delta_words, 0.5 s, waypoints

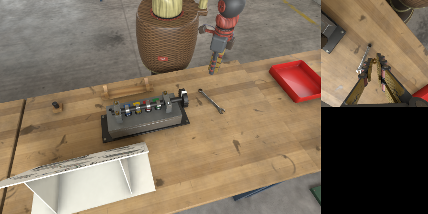R 227 562 602, 1 100 0, 50 0 87, 11. Base. Camera 705, -1 82 58, 100 1 0

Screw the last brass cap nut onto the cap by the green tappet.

R left 100 up 47 near 87 tipnear 1 ccw 58 tipleft 1 close 11
